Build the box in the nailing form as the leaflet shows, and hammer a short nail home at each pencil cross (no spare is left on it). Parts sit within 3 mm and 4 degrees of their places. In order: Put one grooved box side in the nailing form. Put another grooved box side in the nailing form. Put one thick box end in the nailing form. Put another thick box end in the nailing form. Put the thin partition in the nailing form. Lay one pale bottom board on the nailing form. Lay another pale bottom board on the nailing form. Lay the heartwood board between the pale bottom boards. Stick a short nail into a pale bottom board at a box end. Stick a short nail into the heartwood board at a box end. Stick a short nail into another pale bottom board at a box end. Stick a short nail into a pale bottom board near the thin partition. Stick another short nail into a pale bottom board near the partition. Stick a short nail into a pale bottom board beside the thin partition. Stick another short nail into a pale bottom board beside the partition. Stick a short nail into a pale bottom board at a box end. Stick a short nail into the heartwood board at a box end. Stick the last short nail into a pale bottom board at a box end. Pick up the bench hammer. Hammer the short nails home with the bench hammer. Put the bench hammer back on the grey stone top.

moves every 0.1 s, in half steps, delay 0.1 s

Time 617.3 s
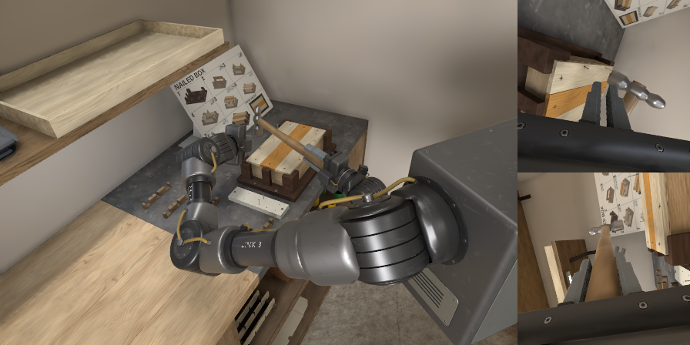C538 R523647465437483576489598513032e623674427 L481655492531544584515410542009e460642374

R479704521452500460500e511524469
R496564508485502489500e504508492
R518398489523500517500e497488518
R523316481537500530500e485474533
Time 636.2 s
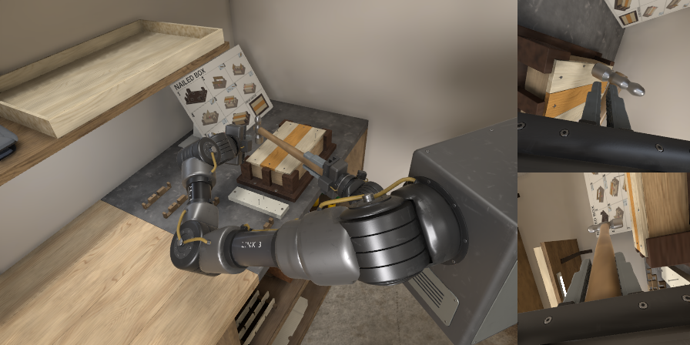C538 R522654466435487575492599510032e626675427 L481655491530544584515410542009e460642373

R477700521452500460500e509518478
R487660519463502470500
R508466498510500510500
R521352483529500523500
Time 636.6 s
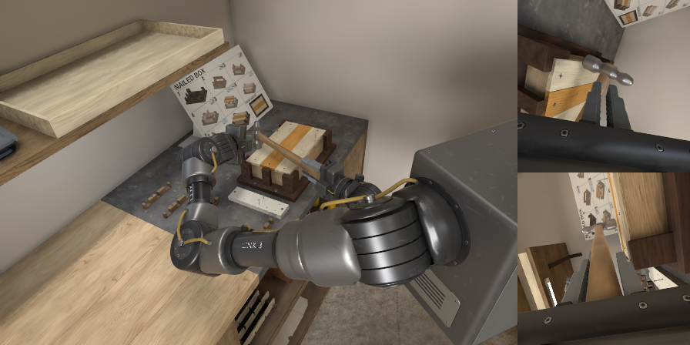C538 R520666467435497576498600502035e626676426 L481655491530544584515410541009e460642373

R523316479539500530500e484472535
R517368483531502525500
R510440490
R502490498
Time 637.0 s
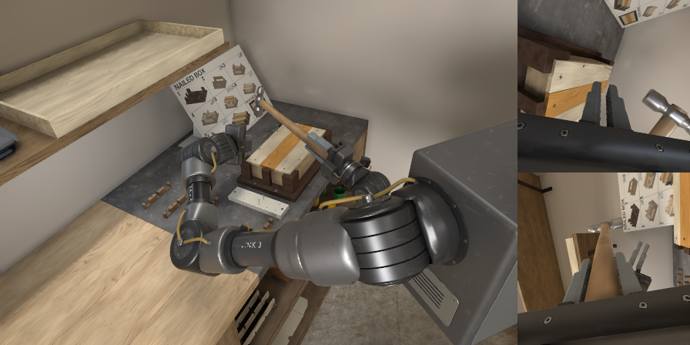C538 R524641464437474573484597520032e624673431 L481655491531544584515410542009e460642374

hold
R500494500506500506500
hold
hold
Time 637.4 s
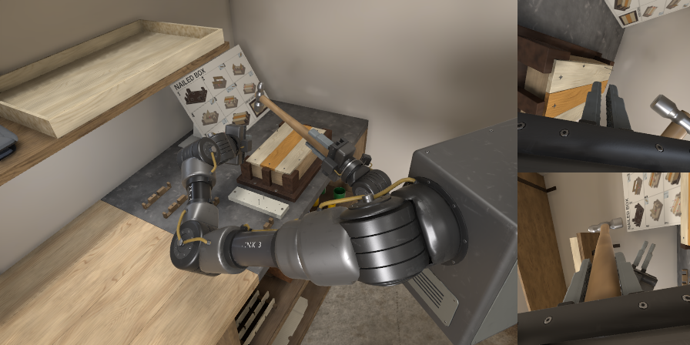C538 R524638464437472573483596521032e624673431 L481655491530544584515410542009e460642374

R500496496504500506500
R494520496498500500500
R477646513467500473500e507520472
R467754525440500451500e514528463
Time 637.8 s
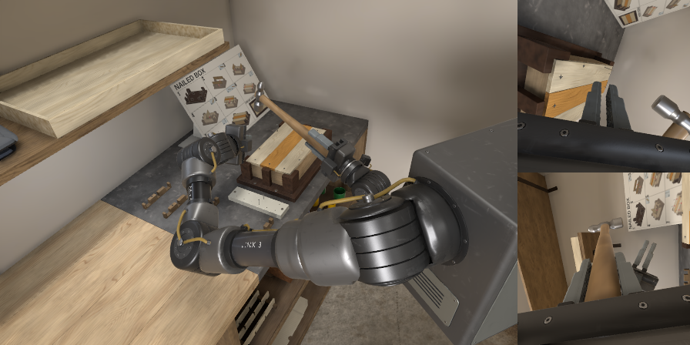C538 R524639463438473573482596521032e623673430 L481655491530544584515410542009e460642374

R485666519463500470500
R510460496513500511500
R523346483531500525500
R521338481531502527500e485476527
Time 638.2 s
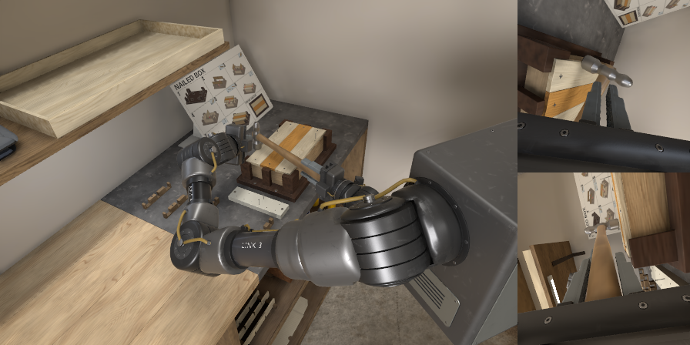C538 R521663466435493576495600505032e625676426 L481655491530544584515410542009e460642373

R498514502492500494500e496496502
R477694519452500460500e509518478
R487656517465500470500
R508464498510500510500
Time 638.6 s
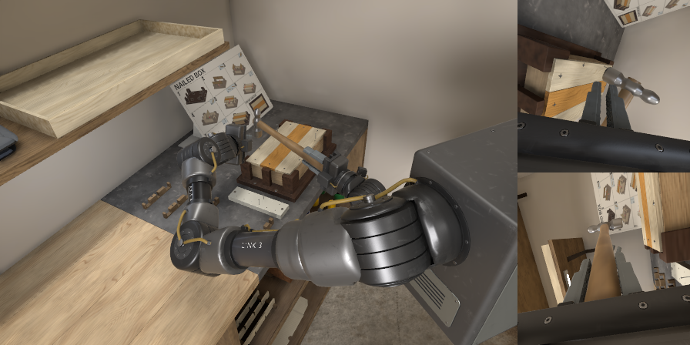C538 R521662466435498576498600502032e625675427 L481655491530544584515410541009e460642373

R521348483531500525500
R519336483533500527500e485476529
R498516502494500494500e496496500
R479696521450500460500e509516476
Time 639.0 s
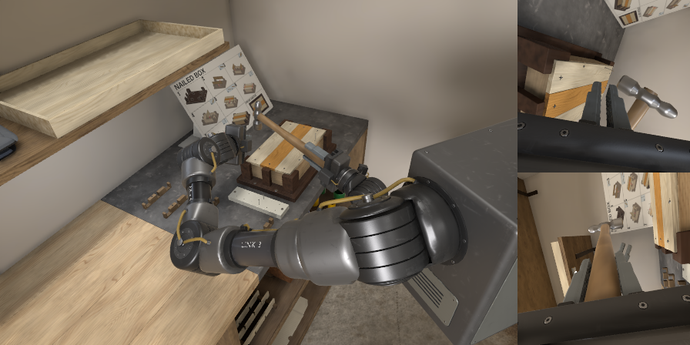C538 R523646464436479574486598516032e624674429 L481655491531544584515410542009e460642374

R487658517463500470500e511518477
R508464498510500510500e498496506
R521350483531500525500e491482526
R523312479539500532500e481474531
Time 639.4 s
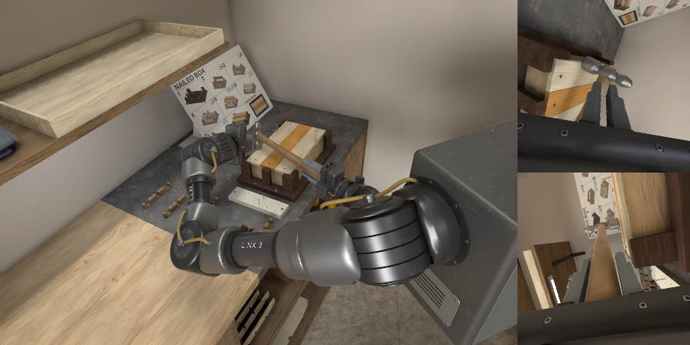C538 R521663466435494576496600505032e625676427 L481655491530544584515410542009e460642373

R517364481531500527500e485480523
R510438490e492490510
Re498498502
hold
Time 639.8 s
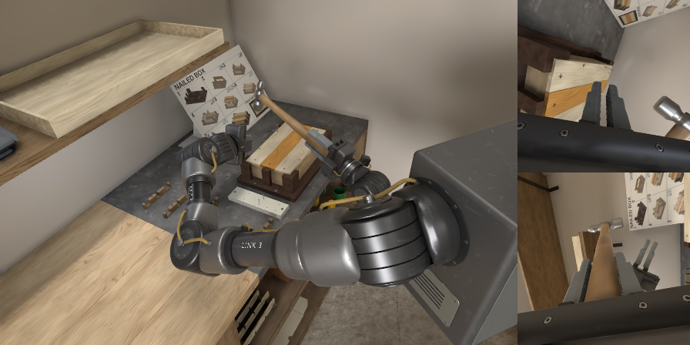C538 R524637463438471573481596522032e623672431 L481655491530544584515410541009e460642374

hold
R520494501 L520494501
R538494504504500504500e534514499 L540490502
R567494511502502502500e556524496 L570484507
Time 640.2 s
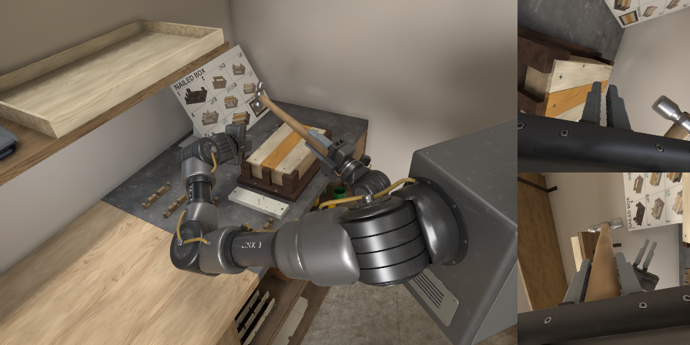C538 R525638463437472573482596521032e624672431 L481655491530544584515410542009e460642374

R583492514 L589482510
R593490516504502502500 L601482512
R595490516504502502500 L603488511
R593494516502502502500 L601494512
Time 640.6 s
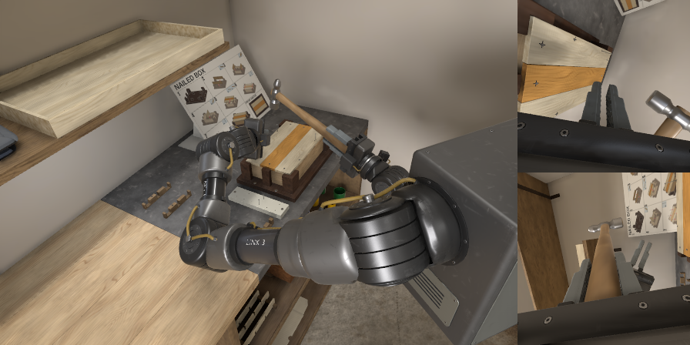C538 R539637466437474573483596520032e637676432 L497652493530544584515410542009e464645378

R593492516 L603504509
R593492516504502502500e585494518 L601510510
R593492516502502502500e585488518 L599516510
R577494515502502502500 L580514508
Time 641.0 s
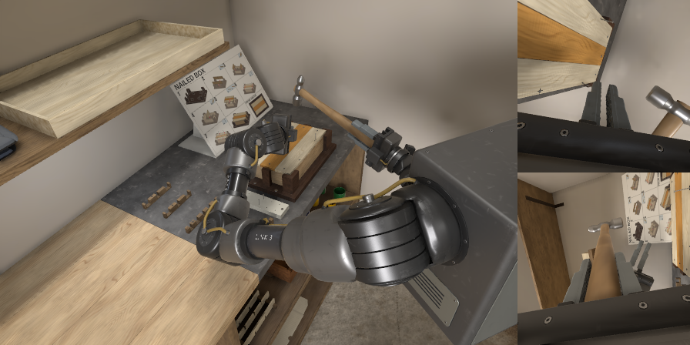C538 R554636468437475574484597519032e653677435 L513652495530544584515410542009e472649385

R556494510 L560510505
R528494505 L532506503
R510494500
hold
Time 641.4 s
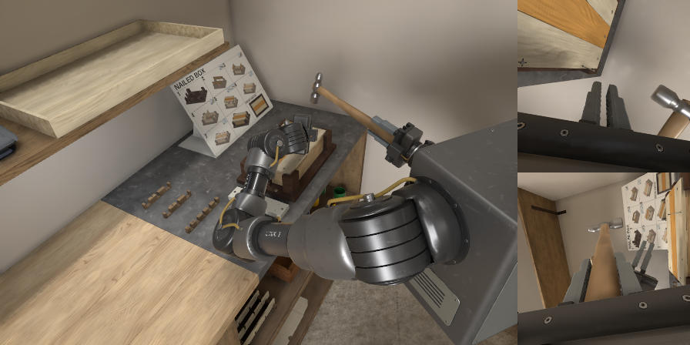C538 R569636471438477575486597518032e664675437 L529655497530544584515410542009e478652389

hold
hold
R500590498479500483500e514522463
R500664496459500468500e526530447 L500498498
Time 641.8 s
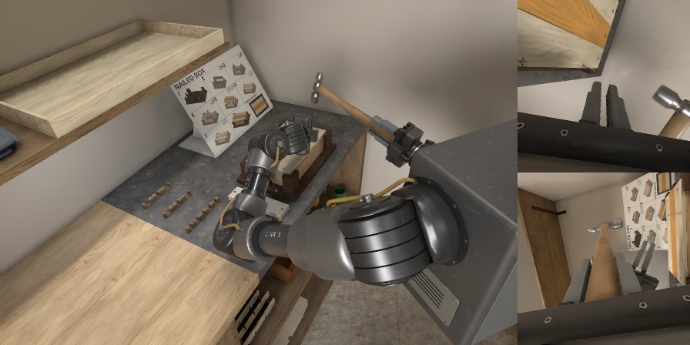C538 R568636471438477575486597518032e665675437 L529655497530544584515410542009e479652389

R502614496471500477500
R502472502510500510500
R500394504529500521500
R498388504531502527500
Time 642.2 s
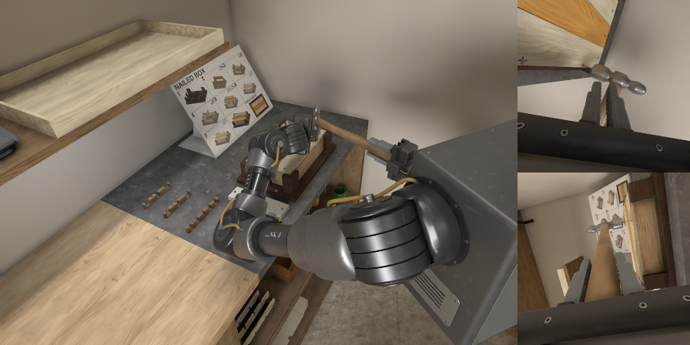C538 R569653471436497577498600502032e668678431 L529655497530544584515410542009e478652389

R500510496502500502500e500500496
R502626494469500475500e517508483
R504596494477500479500
R502468502512500509500
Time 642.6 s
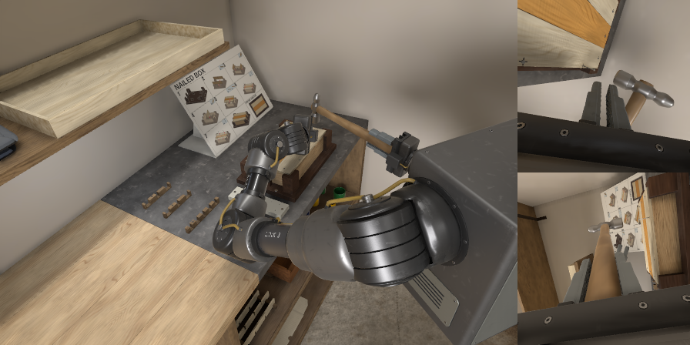C538 R568652471436498577499600502032e667679431 L528655497530544584515410542009e478652389

R500394504529500521500
R498388504529500527500
R500508496502500502500e502500498
R502624494469500475500e517508483
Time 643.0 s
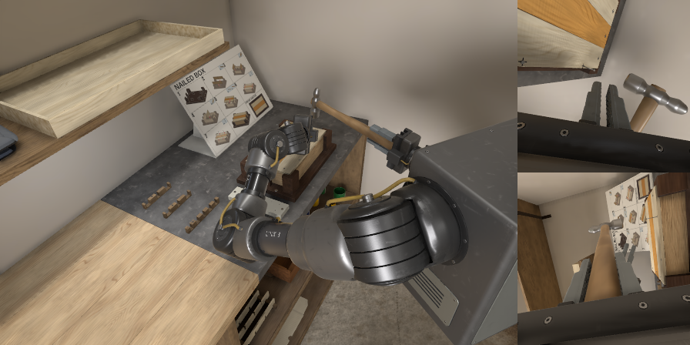C538 R568641471437484576490599512032e666678433 L528655497530544584515410542009e478652389

R504598496477500481500
R502472502513500511500
R500394504527500521500
R498386502529500525500
